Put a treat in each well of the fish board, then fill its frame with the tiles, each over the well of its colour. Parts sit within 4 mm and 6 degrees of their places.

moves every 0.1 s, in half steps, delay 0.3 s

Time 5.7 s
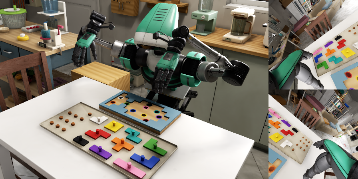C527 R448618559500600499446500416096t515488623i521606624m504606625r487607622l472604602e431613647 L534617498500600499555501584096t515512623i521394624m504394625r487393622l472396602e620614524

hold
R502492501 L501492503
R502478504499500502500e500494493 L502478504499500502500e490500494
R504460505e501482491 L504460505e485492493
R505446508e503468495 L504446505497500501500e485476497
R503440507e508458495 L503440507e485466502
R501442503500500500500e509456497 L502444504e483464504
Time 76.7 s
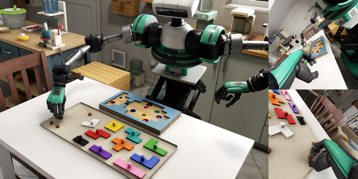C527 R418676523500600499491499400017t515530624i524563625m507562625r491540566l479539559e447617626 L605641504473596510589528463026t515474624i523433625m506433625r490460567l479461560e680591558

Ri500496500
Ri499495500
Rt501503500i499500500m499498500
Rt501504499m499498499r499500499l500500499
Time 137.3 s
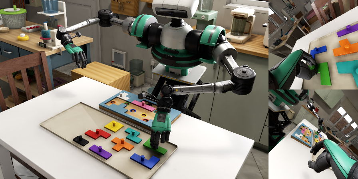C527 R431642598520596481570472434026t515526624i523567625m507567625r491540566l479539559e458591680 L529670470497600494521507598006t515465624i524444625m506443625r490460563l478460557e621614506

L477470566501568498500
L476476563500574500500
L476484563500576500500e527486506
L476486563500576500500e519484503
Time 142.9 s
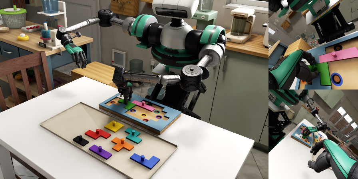C527 R431642598520596481570472434026t515526624i523567625m507567625r491540566l479539559e458591680 L497671557499600504476504403026t515473625i524433625m506432626r490460566l479460559e569619519

L510466447500478500500e533480474
L516474420500462500500e556482465
L520482399501448498500e570490462
L520486394503440499500e578494464
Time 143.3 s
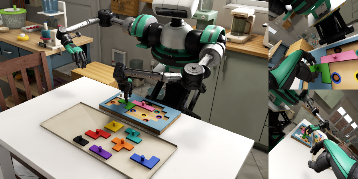C527 R431642598520596481570472434026t515526624i523567625m507567625r491540566l479539559e458591680 L498663552498600504482503402026t515474625i524433625m506432626r490460566l478461559e573616516

L520492391501438498500
L520492391500438500500
L520496391500438500500
L521498390500436500500
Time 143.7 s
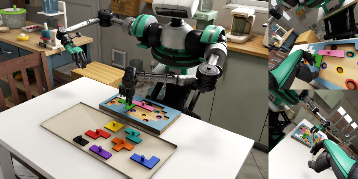C527 R431642598520596481570472434026t515526624i523567625m507567625r491540566l479539559e458591680 L501660534497600504517505402026t515474625i524433625m506432626r490460566l478461559e584615510

L521500390500438500500e559492490
L521500393500438500500e553490491
L520500391502438501500e546490494
L520504391500438500500
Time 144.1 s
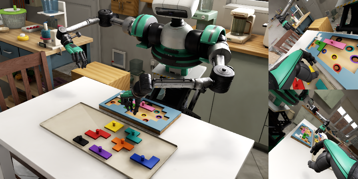C527 R431641598520596481570472434026t515526624i523567625m507567625r491540566l479539559e458591680 L506660508496600503562505422026t515474625i524433625m506432626r490460566l478461559e601614505

L520504391500438500500
L521506393500438500500
L521508393499436502500
L519510393499438502500
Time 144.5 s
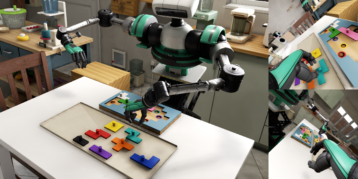C527 R431642598520596481570472434026t515526624i523567625m507567625r491540566l479539559e458591680 L509660488495600503587506451026t515474625i524433625m506432626r490460566l478461559e607612504

L519514396499440502500e506492499
L518520402497446501500e497490498
L515522422497462501500e487500499
L507526448498482499500
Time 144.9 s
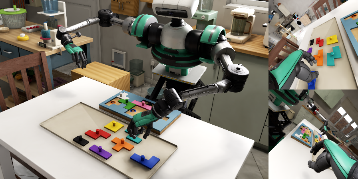C527 R431641598520596481570472434026t515526624i523567625m507567625r491540566l479539559e458591680 L513662466493600501600507494026t515474625i524433625m506432626r490460566l478461559e612612504

L503522473
L501516491
L500506500499500502500
hold
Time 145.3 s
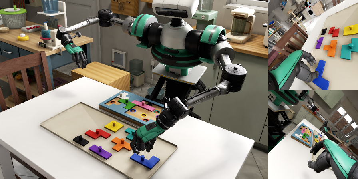C527 R431641598520596481570472434026t515526624i523567625m507567625r491540566l479539559e458591680 L516667452493600499598507517026t515474625i524433625m506432626r490460566l478461559e610612504

L500500500
hold
hold
hold
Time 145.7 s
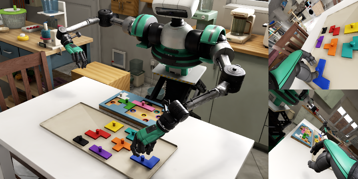C527 R431642598520596481570472434026t515526624i523567625m507567625r491540566l479539559e458591680 L516668451493600499598508517026t515474625i524433625m506432626r490460566l478461559e609613505

L500506500501500498500
L500516500t500497500i500502500m500503500
L500524500t500494500i500504500m500506500
L500526500i500504500
L500520500t500495500i500504500m500506500
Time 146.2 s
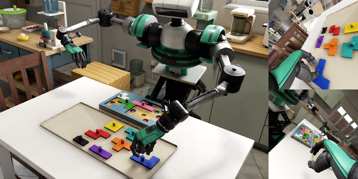C527 R431642598520596481570472434026t515526624i523567625m507567625r491540566l479539559e458591680 L516669451493600499598507517026t515474625i524433625m506432626r490460566l478461559e608613505

L501514503t500495500i500504500m500506500
Lt500495500i500504500m500506500
Lt500495499i500505500m500506499
Lt500500499i500505500m500501499
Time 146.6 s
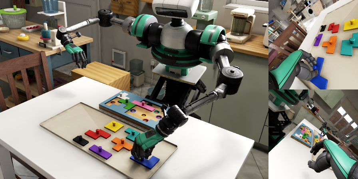C527 R431642598520596481570472434026t515526624i523567625m507567625r491540566l479539559e458591680 L516674451493600499598507517013t515467625i524438625m506440626r490460566l478461559e607616505

Lt500498499i499500500m500501499
Lt500496499i499500499m500502499r500500499l500500499
Lr500499498l500499498
Lr500500497
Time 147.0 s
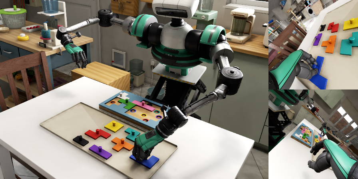C527 R431642598520596481570472434026t515526624i523567625m507567625r491540566l479539559e458591680 L516674451493600499598507517007t515465624i524442626m506444625r490460566l479461559e607616505

Lr500500498
Ll501500499
Lr500499499
L500498500
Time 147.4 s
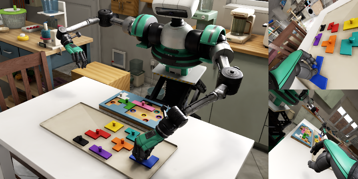C527 R431642598520596481570472434026t515526624i523567625m507567625r491540566l479539559e458591680 L516674451493600499598507517006t515464624i524441625m506444625r490460564l478460558e607616505

L500486500
L499468502
L499444513
L497432531500506500500e526466493
L494434561500524500500
L489446591501546498500
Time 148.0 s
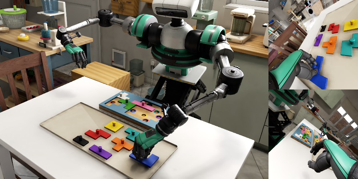C527 R431642598520596481570472434026t515526624i523567625m507567625r491540566l479539559e458591680 L515671451493600499598507517006t515464624i524441625m506444625r490459563l479460557e608615505

L488460608500560500500
L486470615500566500500
L487482617500568500500e490502501
L486486619500570500500e481500500
